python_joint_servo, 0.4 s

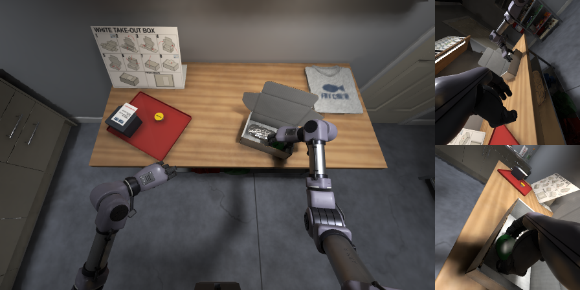R joints 20 17 82 52 -89 -70, 513 -294 47, 0 0 -100, 33 94 0, 49, tips 14 15 124, 23 78 125, 5 79 125, -12 42 56, -28 40 51. L joints -25 25 138 55 -60 -60, 354 198 143, 43 -14 -89, -30 91 -29, 31, tips 15 -24 124, 22 -69 125, 5 -70 125, -11 -40 66, -27 -38 59. Torso joints 601. Base. Head 0 69. Camera 216 0 808, 36 0 -93, 0 -100 0
right.servo_j([0.344, 0.299, 1.423, 0.904, -1.562, -1.218])
right.gripper.move(0.049)
right.move_thumb(0.014, 0.015, 0.124)
right.move_index(0.023, 0.078, 0.125)
right.move_middle(0.005, 0.079, 0.125)
right.move_ring(-0.012, 0.042, 0.056)
right.move_little(-0.028, 0.040, 0.051)
left.servo_j([-0.438, 0.428, 2.408, 0.956, -1.047, -1.050])
left.gripper.move(0.031)
left.move_thumb(0.015, -0.024, 0.124)
left.move_index(0.022, -0.069, 0.125)
left.move_middle(0.005, -0.070, 0.125)
left.move_ring(-0.011, -0.040, 0.066)
left.move_little(-0.027, -0.038, 0.059)
torso.move(0.601)
base.move(0.000, 0.000, 0.000)
head.move(0.000, 1.198)

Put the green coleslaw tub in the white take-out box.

right.servo_j([0.352, 0.282, 1.338, 0.886, -1.510, -1.280])
right.gripper.move(0.034)
right.move_thumb(0.015, 0.030, 0.122)
right.move_index(0.022, 0.071, 0.124)
right.move_middle(0.005, 0.070, 0.123)
right.move_ring(-0.012, 0.043, 0.056)
left.servo_j([-0.437, 0.428, 2.407, 0.956, -1.048, -1.050])
left.move_thumb(0.015, -0.023, 0.124)
left.move_middle(0.005, -0.071, 0.125)
left.move_ring(-0.012, -0.040, 0.067)
head.move(0.003, 1.199)
